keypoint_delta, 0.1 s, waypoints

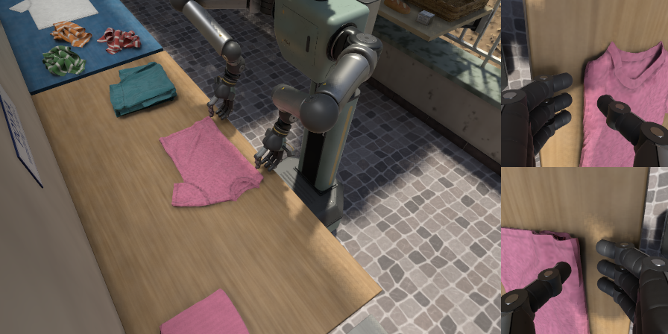R -154 1016 1142, -38 89 -25, 74 46 49, 27, tips 0 -24 145, 23 21 147, 0 21 147, -23 21 147. L 41 1015 853, -39 89 -26, -74 -46 -49, 26, tips 0 23 145, 23 -21 147, 0 -21 147, -23 -21 146. Base. Camera 1898, -1 77 64, 100 1 0

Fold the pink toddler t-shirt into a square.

R493478495520517512524507515t500499500i500500500m500501500r500500500 L493480496519516512523506514t500500500i500500499m500500500r500500500 B501500500
